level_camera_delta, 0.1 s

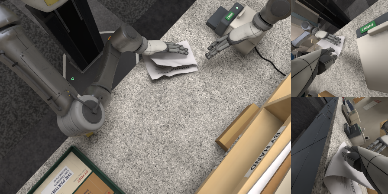R 61 962 376, 22 89 -39, 91 -5 41, 39, tips 31 105 100, 29 155 104, 5 166 110, -19 156 105. L 343 838 361, 24 87 -43, 95 -29 -7, 37, tips 30 -105 101, 29 -154 104, 5 -162 114, -19 -156 105. Camera 953, -1 97 23, 100 1 0

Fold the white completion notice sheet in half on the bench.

R500500500500500500501t500499501i500499499m500500500r500500500 L500500500500500500501t500501500i500500500m500496495r500500500
